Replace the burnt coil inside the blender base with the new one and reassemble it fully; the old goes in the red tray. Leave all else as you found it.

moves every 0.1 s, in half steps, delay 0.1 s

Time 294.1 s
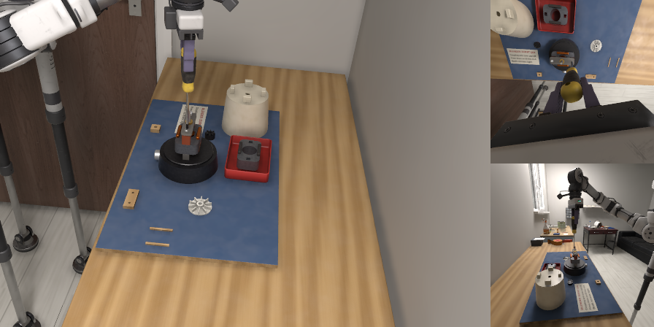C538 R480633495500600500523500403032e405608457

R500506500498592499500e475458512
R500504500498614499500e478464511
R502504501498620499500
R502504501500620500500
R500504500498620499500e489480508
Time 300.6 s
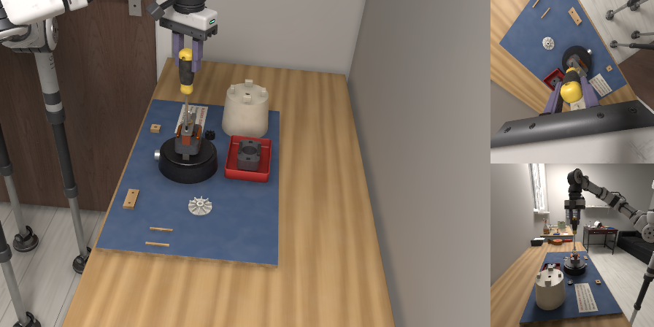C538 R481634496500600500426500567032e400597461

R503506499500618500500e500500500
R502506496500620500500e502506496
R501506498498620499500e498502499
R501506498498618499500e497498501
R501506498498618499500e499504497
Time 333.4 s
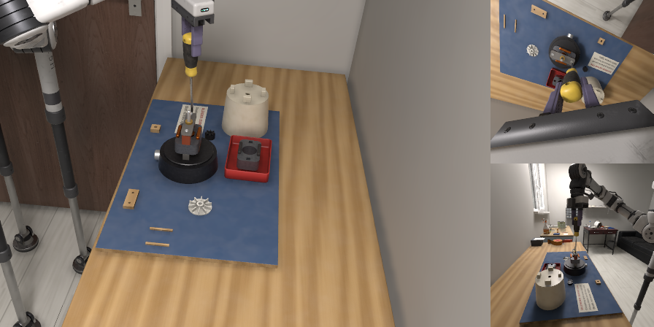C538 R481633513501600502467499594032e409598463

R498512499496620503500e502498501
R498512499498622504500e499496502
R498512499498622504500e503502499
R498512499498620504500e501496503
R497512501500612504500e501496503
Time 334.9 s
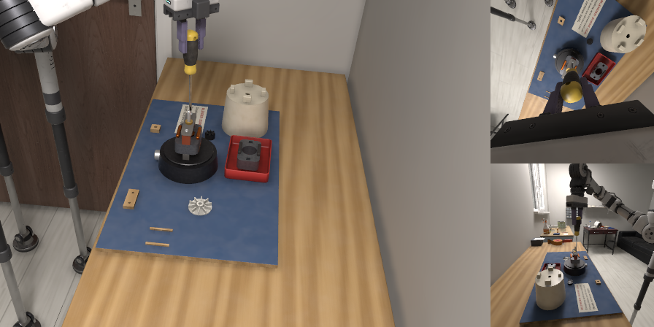C538 R481632513500600500564500576032e413603461

R503500499502386501500e508510498
R500498500500386500500e503502499
R501500498500386500500e497496501
R501500498500384500500e496494503
R501500498500384500500e503504499
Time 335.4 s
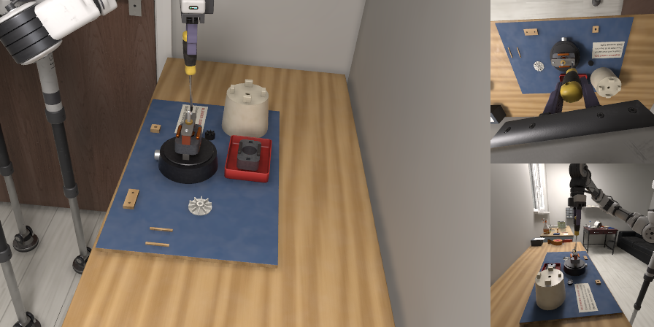C538 R481632513500600500465500594032e414604461

R503500499500384500500e503502499
R503500499500386500500e502498501
R502500501499386502500e504500502
R502500501499384502500e504500502
R502500501502384501500e502500501
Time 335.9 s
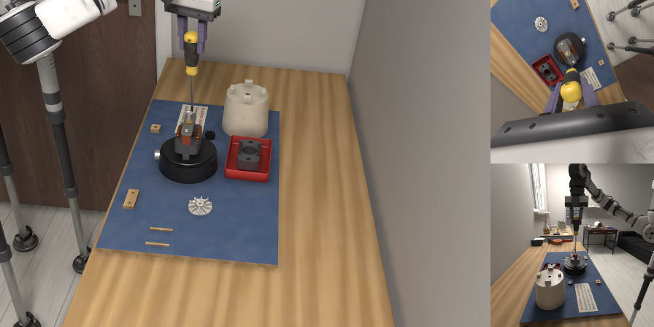C538 R482632513500600499401500515032e415605461

R502500501502386501500e500500500
R501500503500386500500e502500501
R501500503500384500500e504502500
R499498502500384500500e502498501
R499500502500384500500e496492503
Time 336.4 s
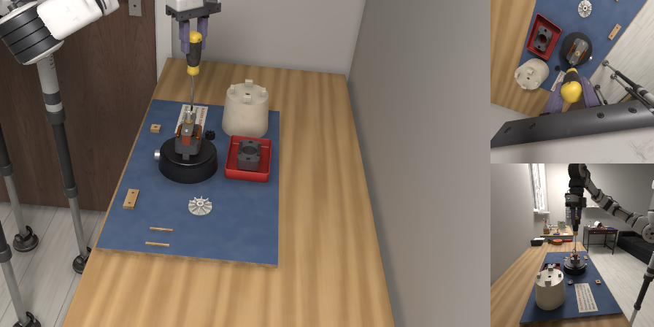C538 R482632513500600500439500421032e415605461

R499500502500386500500e504504500
R499500502499386502500e510514499
R499500502499392502500e507510499
R499500502500432500500
R499498502500474500500
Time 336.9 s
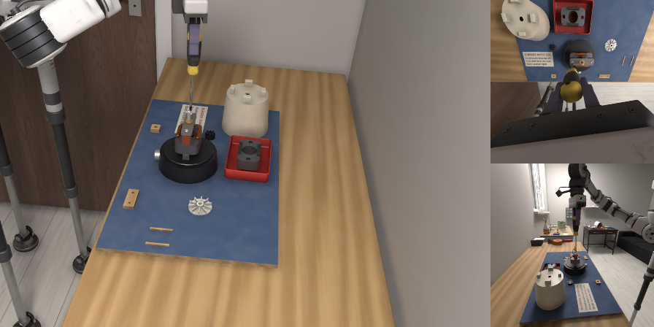C538 R482632514500600500534500406032e416607461

hold
hold
R501500498
R502502496
R502504496
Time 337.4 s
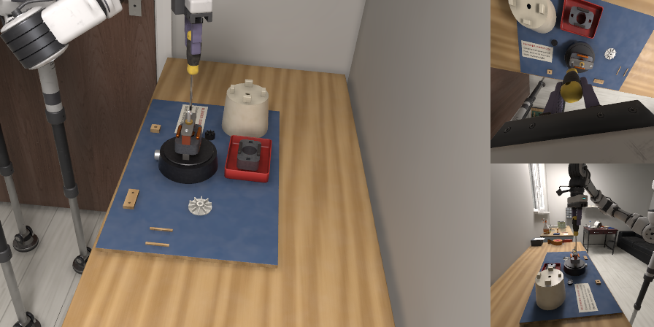C538 R482632513500600500538500408032e416607461

R501508498
R500510500
R500510500500508500500
R500508500500546500500
R499506497500588500500e474460506
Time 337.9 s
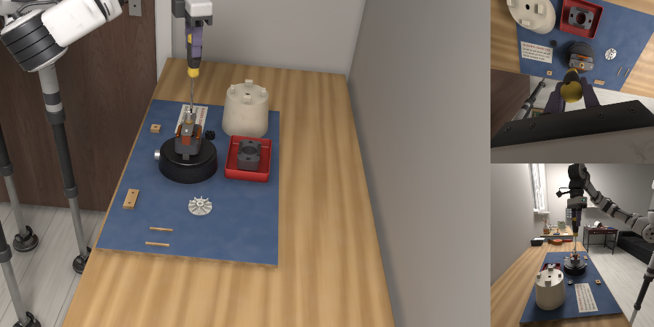C538 R482633513500600500532500405032e415607461

R499506497500610500500
R499506497500614500500
R499506497499616502500e484472509
R499506497499616502500e495494502
R498506499500616500500e497498501
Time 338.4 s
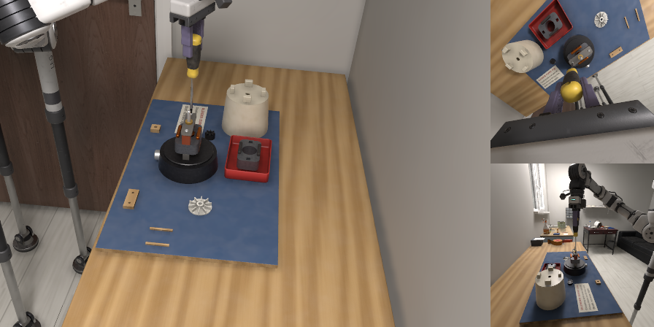C538 R482633513500600500438500422032e410598463

R498506499500614500500e498502499
R498506499500614500500e497500501
R498506499500616500500e495496502
R499506502500616500500e498500499
R499506502500616500500e502504496
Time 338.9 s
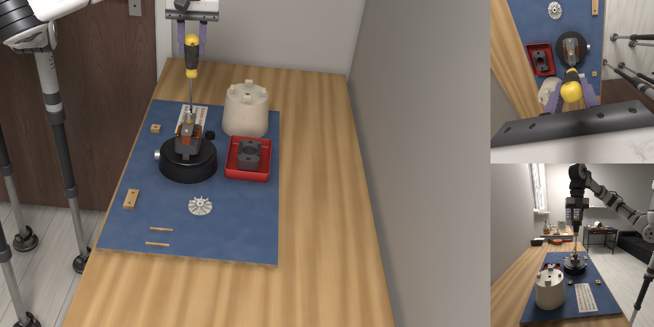C538 R481633513500600500403500525032e409597463

R499506502500614500500e500500500
R499506502500614500500e498502499
R499506502500616500500e502508496
R501504503500616500500e501502498
R501504503500614500500e500498500
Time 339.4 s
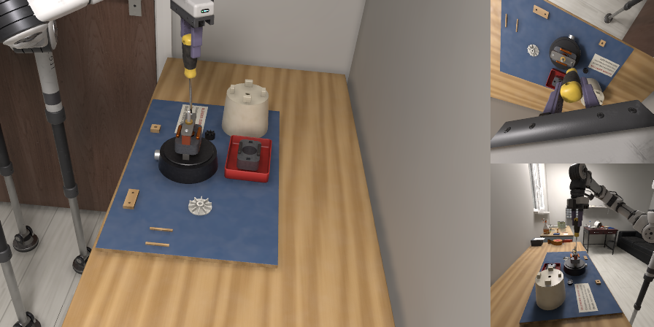C538 R481634513500600500464500593032e409597463

R501504503498614499500e503504499
R502504501498616499500e503504499
R502504501500616500500e500500500
R503504499500614500500e503502499
R502504501498606499500e503502499
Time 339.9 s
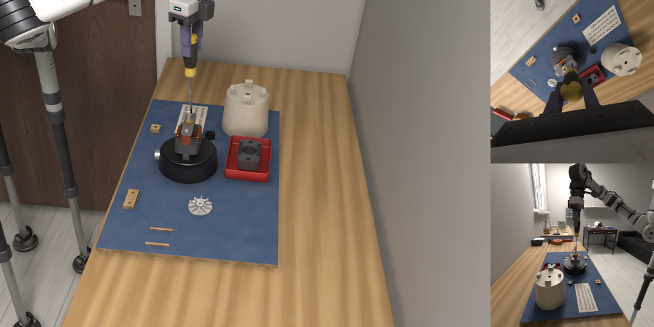C538 R481634514500600500563500578032e410597463

R503504499498568499500
R503504499500526500500
R501504498500506500500
hold
hold
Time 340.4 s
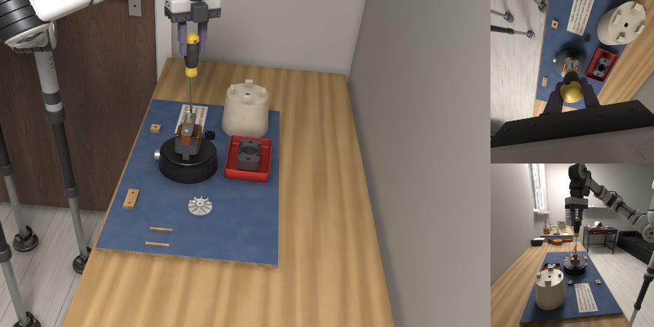C538 R481634514500600500589500546032e409597463

R500496500498496499500
R500488500498484499500
R500488500500446500500e517524493
R500494500500408500500e530548487
R500500500500390500500
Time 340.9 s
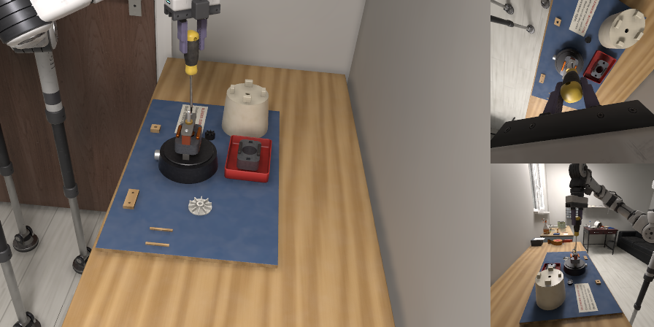C538 R481632514500600500573500568032e413602462

R498500499500386500500e513524493
R498500499499386502500e497496501
R499498497500386500500e496496500
R499500497500386500500e498502499
R499500497500384500500e498500499
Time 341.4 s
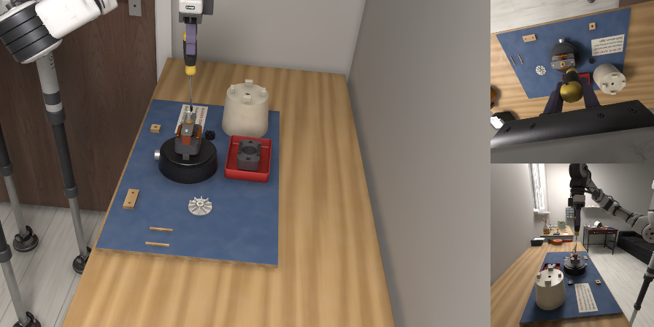C538 R481632513500600500477500597032e414605461

R501500498499384502500e503502499
R501498498502386501500e500500500
R501500498502386501500e495494502
R501500498500384500500e503504499
R503500499500384500500e504502500
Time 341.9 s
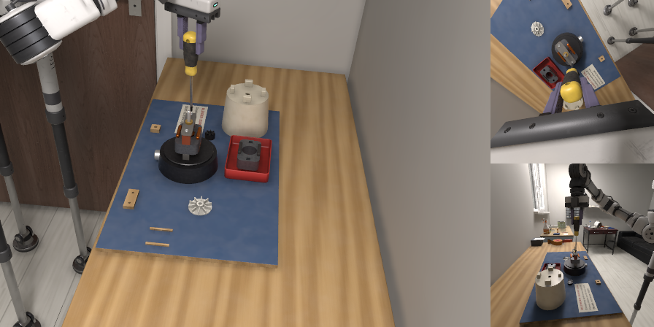C538 R481632513500600500404500528032e414605461

R503500499500384500500e499496502
R503500499500386500500e499496502
R502498501500386500500e502498501
R502500501499384502500e504498502
R502500501499384502500e504504500
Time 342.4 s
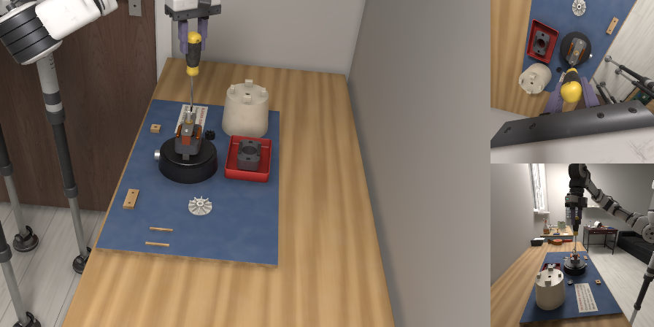C538 R482632513500600500429500429032e414605461

R502500501500386500500e500500500
R501500503500386500500e508512498
R499500502500384500500e507510499
R501502503502392501500e508512498
R499508502500432500500
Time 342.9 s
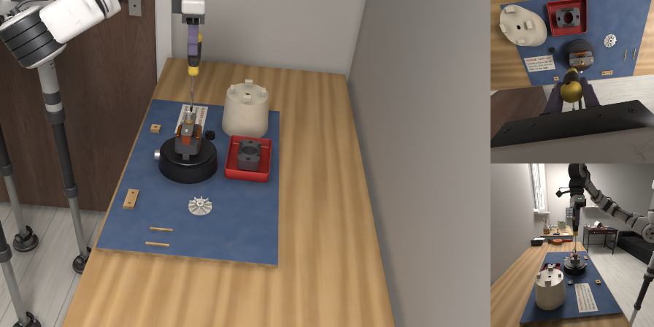C538 R482632513500600500527500404032e416607461

R499514502500482500500
R501512498500544500500
R501506498500590500500
R499506497500612500500
R499506497500618500500
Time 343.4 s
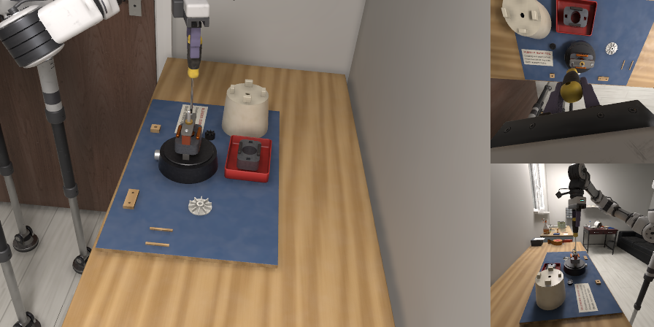C538 R482634513500600500504500400032e413603461

R499506497500618500500e475462512
R499506497499618502500e487482507
R498506499499618502500e494492503
R498506499500618500500e493494501
R498506499500618500500e496500498
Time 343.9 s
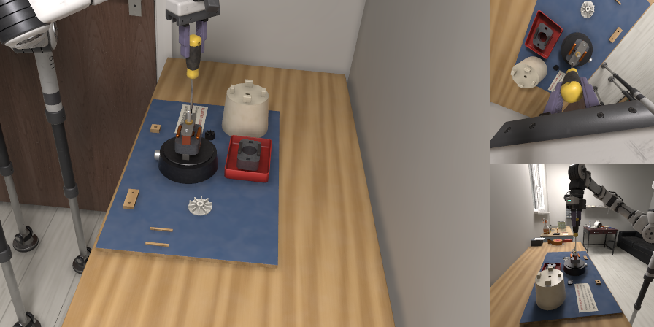C538 R482634513500600500415500448032e409597463

R498506499500618500500e499504497
R497506501500618500500e498500499
R499506502500620500500e498500499
R499506502500620500500e501506498
R499506502500618500500e500502500
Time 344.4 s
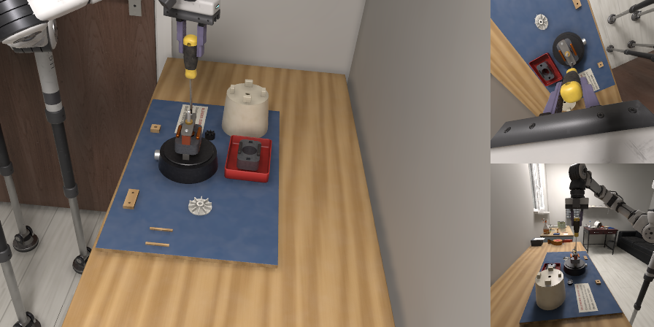C538 R481634513500600500420500560032e409597463

R499506502500618500500e498500499
R501506503500618500500e501502498
R501506503500618500500e501504498
R502506501500618500500e498500499
R502506501500618500500e501502498
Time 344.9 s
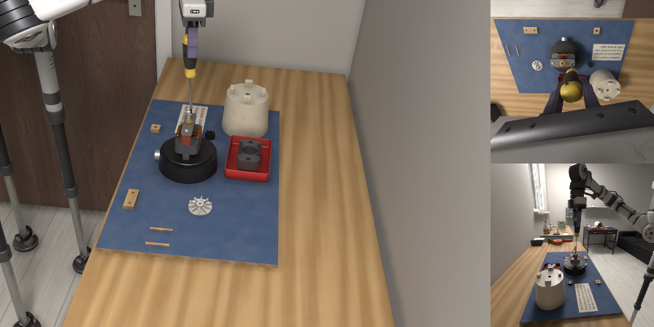C538 R481634514500600500503500600032e409597463

R502506501498618499500e502506496
R502506501498618499500e500500500
R503504499498610499500e500500500
R503504499500572500500
hold
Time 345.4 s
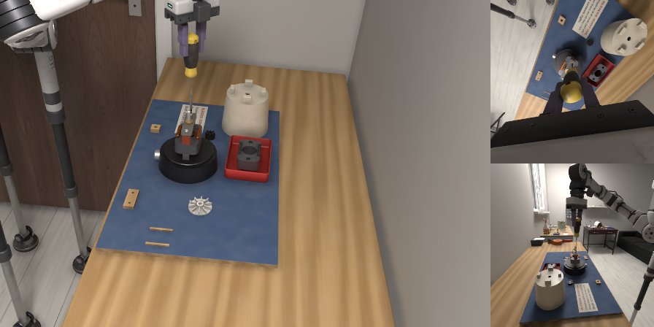C538 R481634514500600500586500551032e410597464

Re501506498
R500504500498502499500
hold
hold
R501496498500498500500
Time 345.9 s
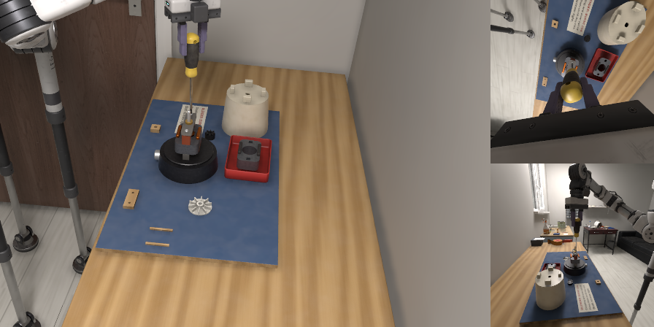C538 R481634514500600500589500546032e410597464

R501488498500486500500
R500488500500448500500
R497494501500408500500
R498500499500390500500
R499500497500386500500e514526492
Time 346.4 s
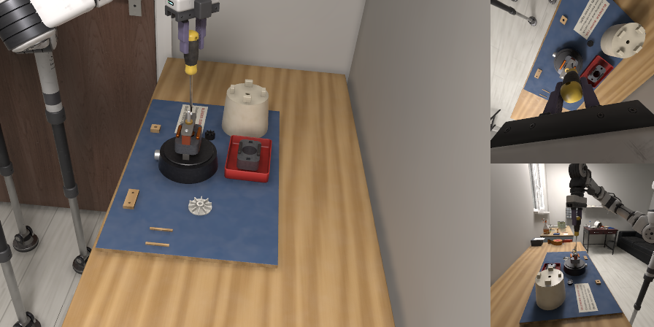C538 R481632514500600500558500582032e414604462

R500500500500384500500e501502498
R498500499500386500500e501504498
R499500497500386500500e501506498
R499500497502384501500e497496501
R501498498502384501500e497496501
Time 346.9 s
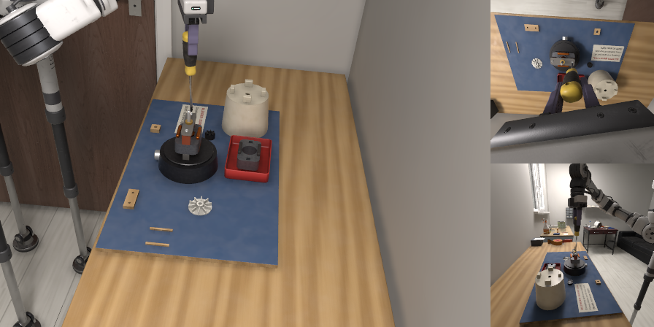C538 R481632513500600500457500590032e414605461

R501498498500386500500e499496502
R501500498500386500500e502502501
R501500498500384500500e504504500
R503500499500384500500e502498501
R503500499500386500500e499494502
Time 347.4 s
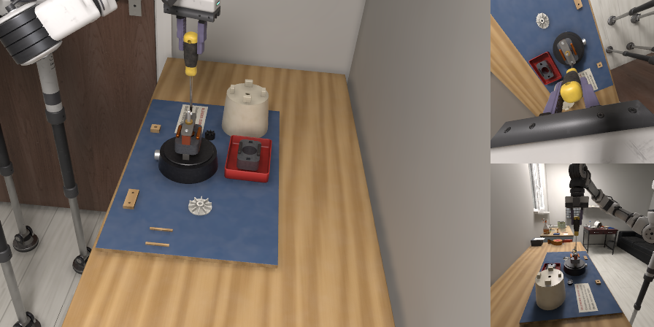C538 R481632513500600500400500506032e414605461

R502500501500386500500e504504500
R502500501500384500500e502500501
R503500499499384502500e501496503
R500498500499386502500e504500502
R501500503500384500500e502500501
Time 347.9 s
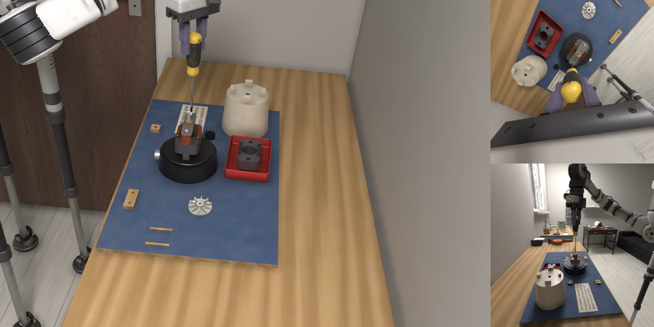C538 R482632513500600500446500416032e415605461

R502500501500384500500e508510498
R500500500500386500500e511516497
R501502503502394501500e507510499
R501508503499432502500
R499514502500480500500
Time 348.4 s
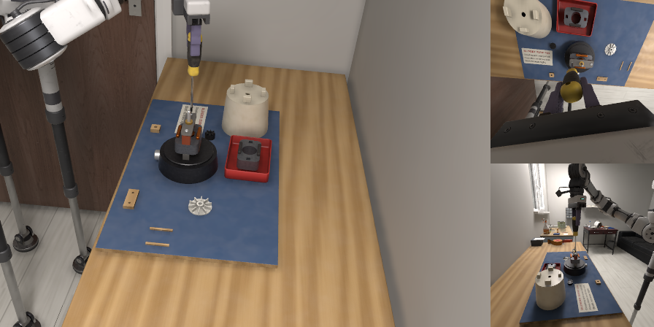C538 R482633513500600500541500409032e416608461

R500512500500534500500
R499506497500574500500
R499506497500592500500
R499506497500596500500
R499506497499596502500
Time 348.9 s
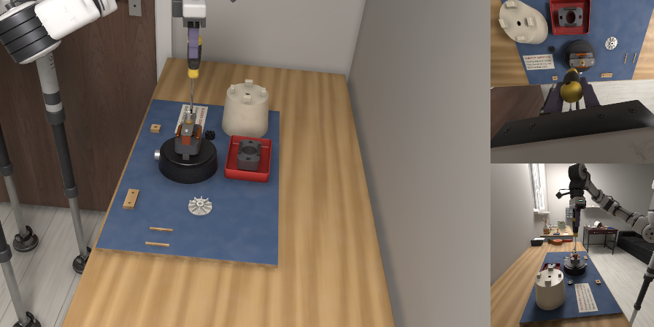C538 R482634513501600500495500400032e412602462

R499506497499590502500
R499506497499558502500
hold
R500506500
hold
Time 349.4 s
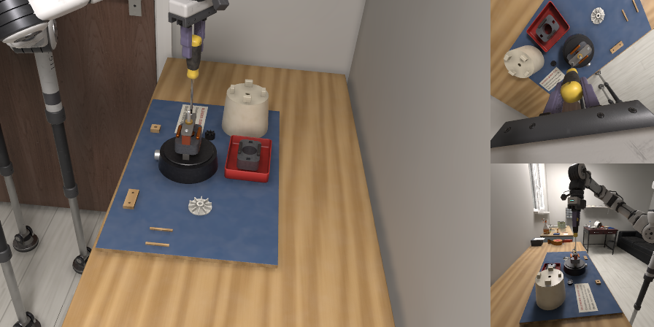C538 R482634513500600500447500415032e409597464

R500506500500508500500
R498506499500540500500e503510495
R498506499500574500500e503508495
R498506499500592500500e502508496
R498506499500596500500e496498500
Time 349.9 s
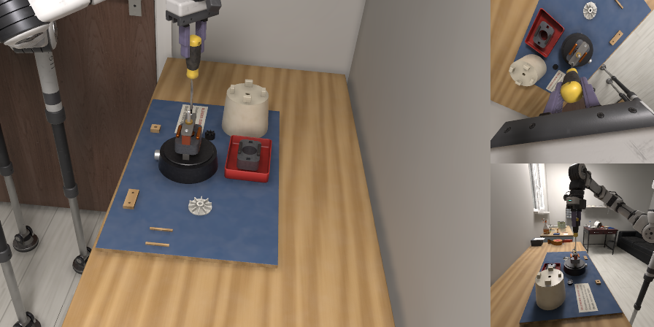C538 R482634513500600500415500447032e409597463

R498506499500596500500e498500499
R498506499500590500500e499502497
R500506500500558500500
hold
hold
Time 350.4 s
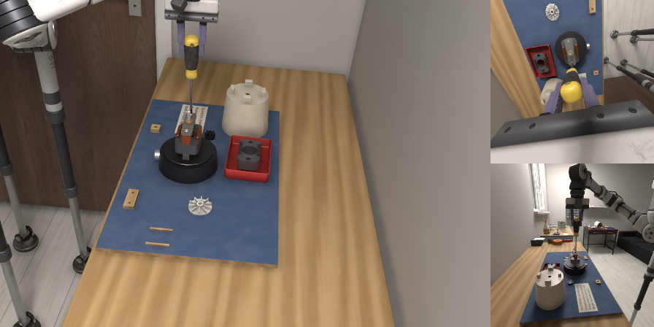C538 R481634513500600500400500504032e409597463

R500506500500502500500
hold
hold
R500506500500540500500e505512496
R500506500500578500500e498504499
R500506500500594500500e498502499
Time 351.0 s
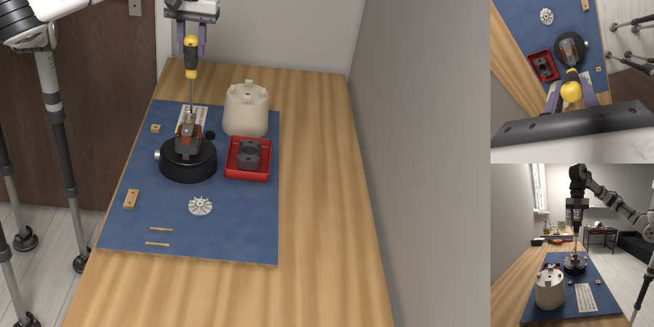C538 R481634513500600499405500531032e409597463

R500506500500596500500e496500498
R500506500500596500500e500506496
R500506500500590500500e500506496
R500506500500560500500
hold
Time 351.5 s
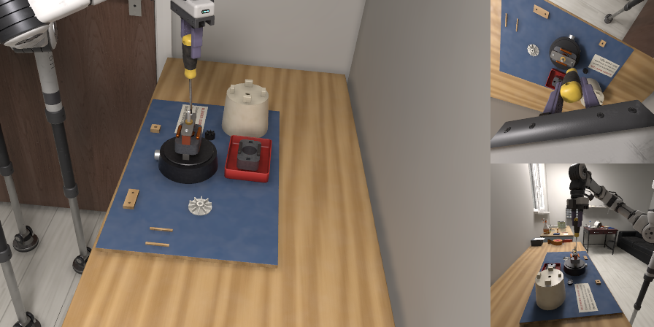C538 R481634513500600500451500587032e409597463

R500506500
hold
R500506500500508500500
R500506500500528500500e498502499
R502506501500550500500e505512496
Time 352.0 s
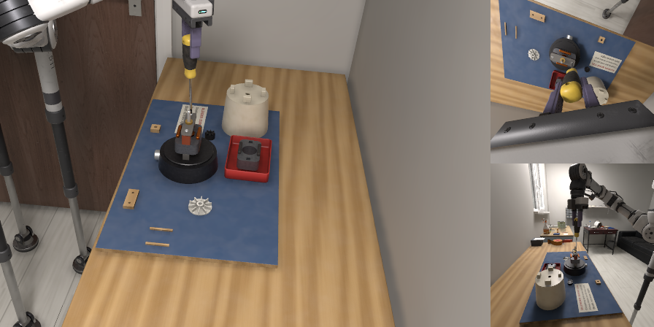C538 R481634513500600500459500591032e409597463

R502506501500562500500
R502506501500560500500e491488504
R500506500501540498500
R501506498500518500500
R501506498500508500500
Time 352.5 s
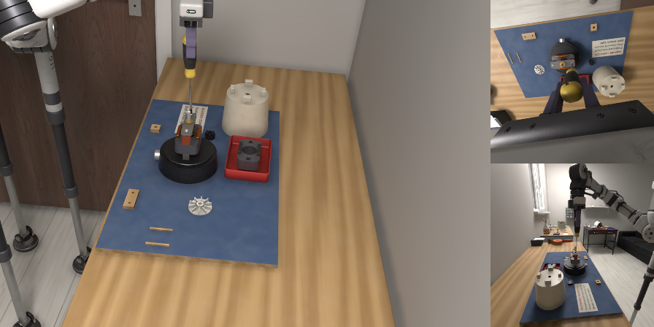C538 R481634514500600500495500600032e408596464

hold
hold
Re512524491
Re526548482
R502506501e530556482
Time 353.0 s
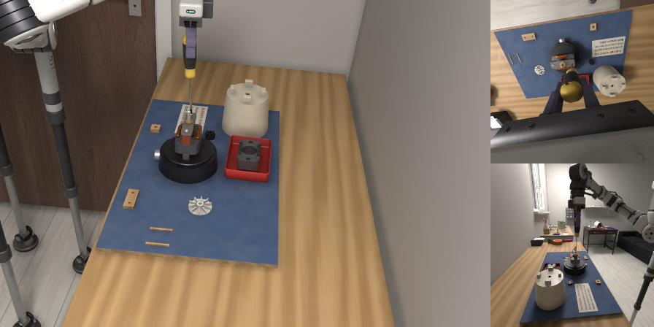C538 R481634514500600500495500600032e411600462

Re531558485
Re532558488
R501506498500498500500
R501504498500490500500
R501500498e496496500
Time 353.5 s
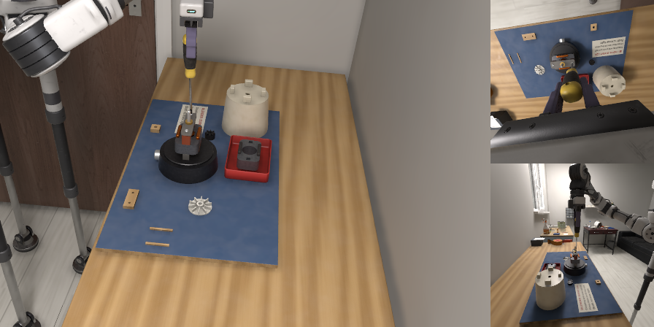C538 R481634513500600500492500600032e417610460

R500492500
R500484500
R501478498501500498500
R499478477500500491500
R499480447498500478500
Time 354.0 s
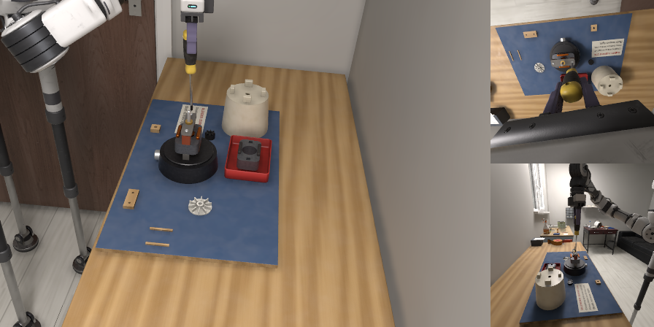C538 R481630512502600500491501600032e415608460

R497488423497500469500
R493498412497500464500
R494508408498500462500
R492514407496500461500
R488520409498504462500
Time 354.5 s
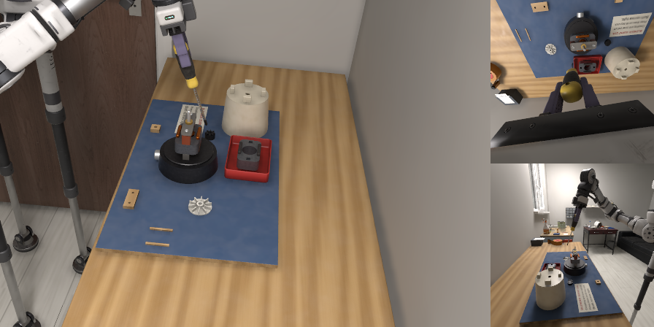C538 R480630489535594497492506600032e393622451

R486524413501510462500e410594485
R485530414503512461500e415608492
R486534417505514462500
R484540421505512462500
R482544424505510462500
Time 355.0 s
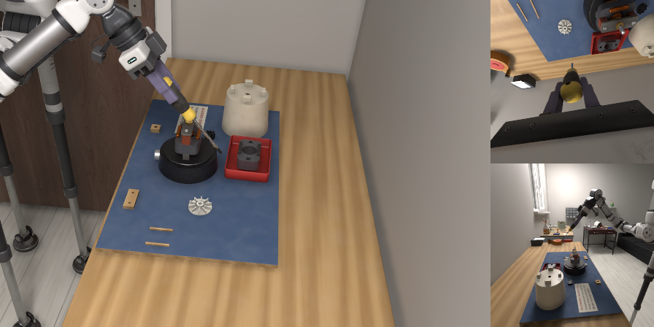C538 R476638466565576495504503600032e370650450

R479550429503508461500
R478556436501504462500
R477562442498500462500
R476564448498500462500
R474568456496500461500
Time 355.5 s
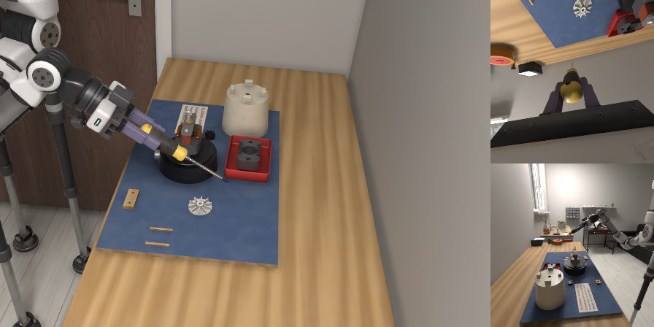C538 R471654449588548493508500600032e355688468

R475572463496500461500
R474576472498500462500
R472580480497498464500
R471584486496498466500
R473586492497500469500
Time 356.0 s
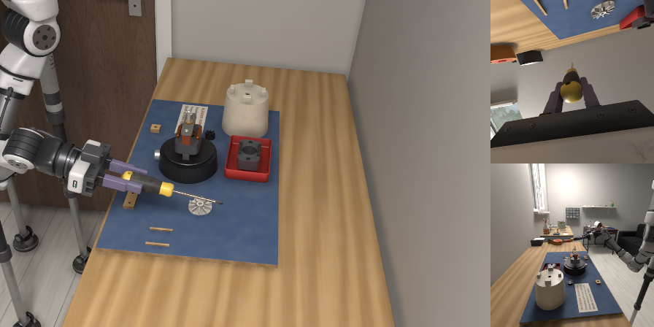C538 R463674441599515492508500600032e360719503

R471592498499500481500
R471598503499500493500
R477584504
R486564504
R492550502
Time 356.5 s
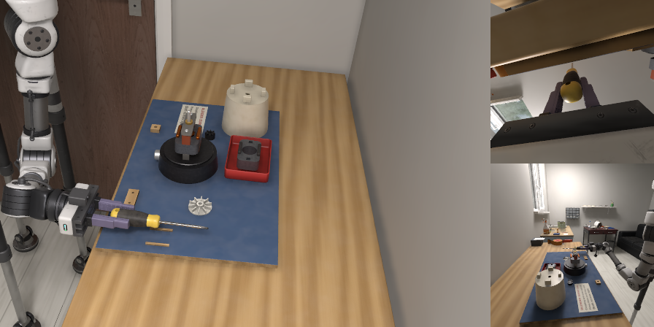C538 R457696441599505491509500600032e380729527

R496540503500498500523
R499526502
hold
hold
hold
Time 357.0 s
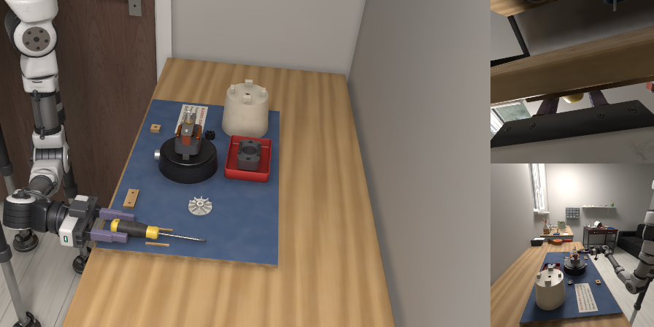C538 R456702441600505492508500600055e385730530

hold
hold
hold
R500476500
R500454500501500503500
